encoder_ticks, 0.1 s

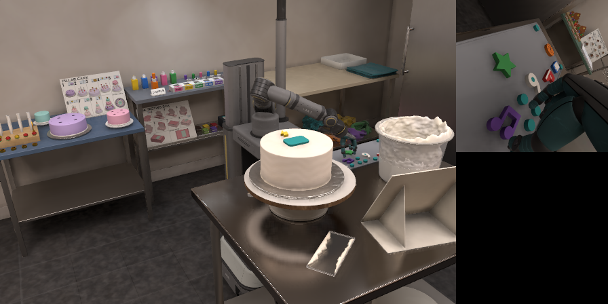R joints -139 -58 -106 119 -52 25 -40, 402 237 47, 19 1 -98, -6 100 0, 29, tips 12 11 104, 12 68 106, 5 37 62. Torso joints 593. Base. Camera 1787 -978 895, -83 37 -42, 43 90 -4
462,1385,846,3407,1454,2337,1597,29,12,11,104,12,68,106,5,37,62,593,0,0,2048

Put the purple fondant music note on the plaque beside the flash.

434,1374,793,3407,1427,2296,1603,31,13,9,104,12,69,106,5,37,62,593,0,0,2048
